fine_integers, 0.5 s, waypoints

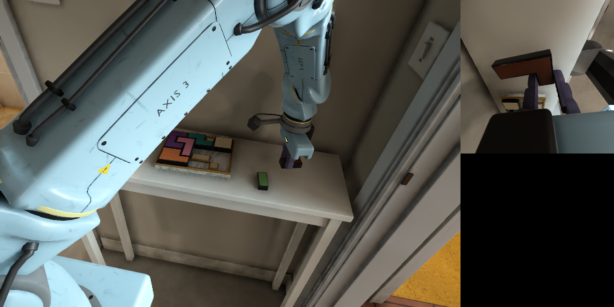R 520 -321 927, 0 0 -100, -95 -30 0, 24. Camera -17 -231 1351, 77 7 -64, 16 -98 9
52040,-32141,92659,-25321,18592,2,2427

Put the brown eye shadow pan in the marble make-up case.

52357,-20170,92673,-30700,6730,-15,2060
